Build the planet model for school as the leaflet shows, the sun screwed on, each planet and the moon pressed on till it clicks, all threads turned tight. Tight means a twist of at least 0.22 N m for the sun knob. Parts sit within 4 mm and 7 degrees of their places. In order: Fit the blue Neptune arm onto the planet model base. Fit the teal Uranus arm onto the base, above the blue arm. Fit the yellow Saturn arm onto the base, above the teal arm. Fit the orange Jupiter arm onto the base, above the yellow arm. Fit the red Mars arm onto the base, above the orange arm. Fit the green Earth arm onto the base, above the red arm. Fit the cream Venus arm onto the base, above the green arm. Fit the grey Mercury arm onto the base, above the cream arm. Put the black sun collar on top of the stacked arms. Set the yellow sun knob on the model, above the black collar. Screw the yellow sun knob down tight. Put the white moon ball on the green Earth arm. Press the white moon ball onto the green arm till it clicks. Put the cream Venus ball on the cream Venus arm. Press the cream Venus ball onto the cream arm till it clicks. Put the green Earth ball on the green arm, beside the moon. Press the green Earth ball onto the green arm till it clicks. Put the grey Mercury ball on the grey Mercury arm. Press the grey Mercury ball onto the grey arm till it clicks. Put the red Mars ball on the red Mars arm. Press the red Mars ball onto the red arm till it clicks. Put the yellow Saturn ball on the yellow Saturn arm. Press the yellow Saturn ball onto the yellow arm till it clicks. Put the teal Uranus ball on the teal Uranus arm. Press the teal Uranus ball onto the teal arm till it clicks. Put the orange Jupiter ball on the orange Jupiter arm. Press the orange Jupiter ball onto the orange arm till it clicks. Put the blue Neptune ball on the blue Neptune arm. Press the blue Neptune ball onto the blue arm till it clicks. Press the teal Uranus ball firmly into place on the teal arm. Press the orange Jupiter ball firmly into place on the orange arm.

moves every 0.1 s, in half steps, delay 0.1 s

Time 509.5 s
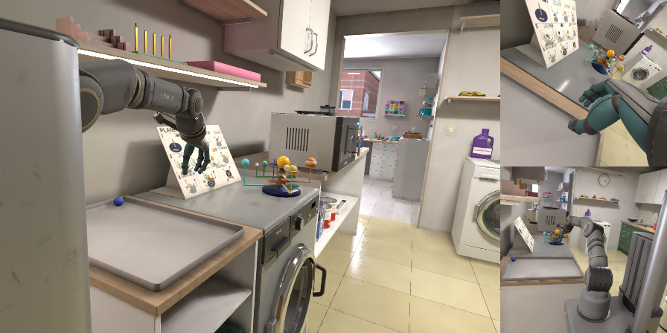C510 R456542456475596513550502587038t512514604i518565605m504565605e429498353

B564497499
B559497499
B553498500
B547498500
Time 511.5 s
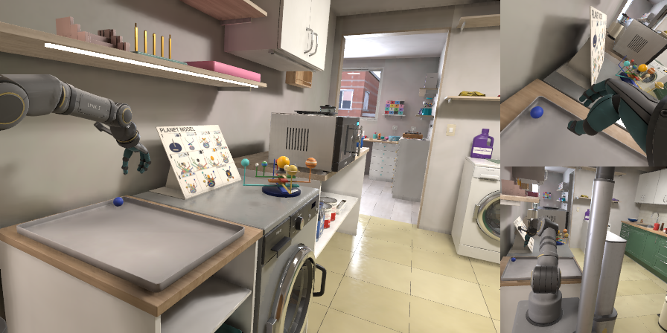C510 R406555487473595516552501585041t512513604i518567605m503566605e390502380

R422600548505504503500
R445576534
R466554520502502501500
R484530509
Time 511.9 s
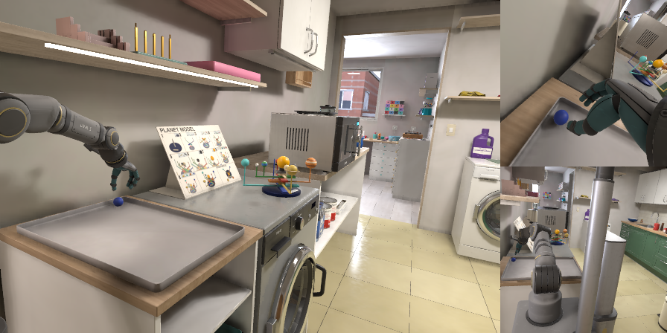C510 R396569493471594518553500585042t513512604i518567605m503567605e385508386

R493514504
hold
hold
hold
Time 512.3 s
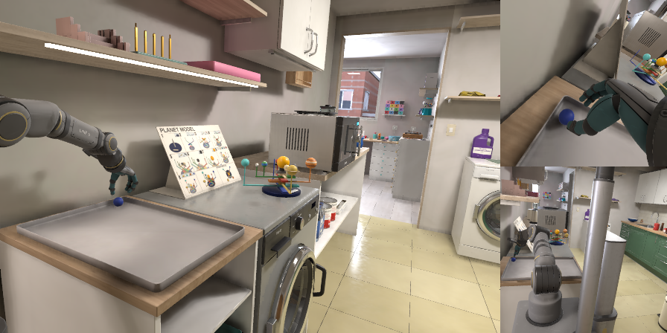C510 R395571494471594518554500584042t513512604i518567605m503567605e385509387

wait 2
R496506501
R494514502
R491528505
R488536508t500501500
R486542508502500499500t500505500i500498500m500499500
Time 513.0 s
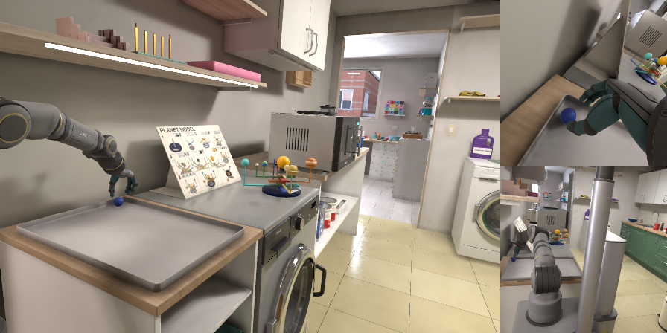C510 R395575495471594518554500584042t513512604i518567605m503567605e385511388

R486540508t500501500i500499500
R489532505t500504500i500498500m500498500
R491522505t500499500i500500501m500499500
R494512502
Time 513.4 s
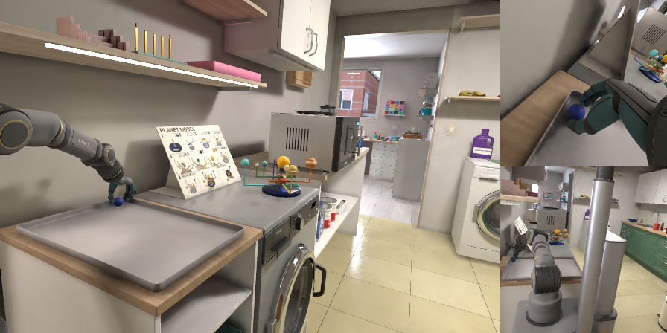C510 R393580496471594519554500584037t513515604i518565605m504565605e384513389

hold
hold
Rt500502500i500496499m500497500
Rt500504500i500494499m500495500
